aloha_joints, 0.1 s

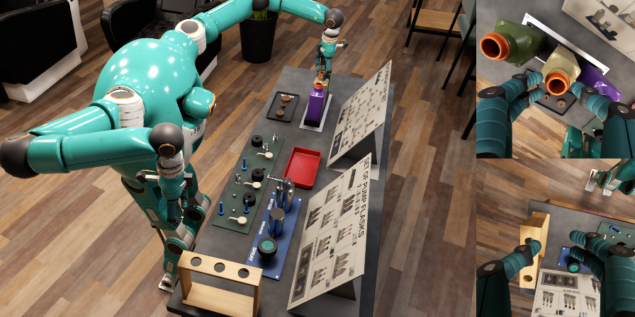R joints 99 121 -78 125 -67 94 102, 269 -434 1092, 0 0 -100, -26 97 0, 36, tips 0 -27 145, 12 26 147, -12 26 147. L joints 91 83 -87 76 -80 87 -51, 486 495 1000, -4 9 -100, 46 -88 -10, 35, tips 0 29 145, 12 -24 147, -12 -23 146. Torso joints 484. Base. Camera 605 -985 1866, -23 69 -69, 95 31 0
[1.590, 1.440, -1.518, 1.320, -1.390, 1.512, -0.886, 0.28, 0.000, 0.029, 0.145, 0.012, -0.024, 0.147, -0.012, -0.023, 0.146, 1.725, 2.107, -1.365, 2.190, -1.174, 1.634, 1.774, 0.29, 0.000, -0.027, 0.145, 0.012, 0.026, 0.147, -0.012, 0.026, 0.147, 0.484, 0.000, 0.000, 0.000]

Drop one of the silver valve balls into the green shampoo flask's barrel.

[1.591, 1.440, -1.518, 1.320, -1.390, 1.512, -0.886, 0.29, 0.000, 0.027, 0.145, 0.012, -0.026, 0.147, -0.012, -0.026, 0.146, 1.725, 2.107, -1.365, 2.190, -1.174, 1.634, 1.775, 0.28, 0.000, -0.027, 0.145, 0.012, 0.026, 0.146, -0.012, 0.026, 0.147, 0.484, 0.000, 0.000, 0.000]
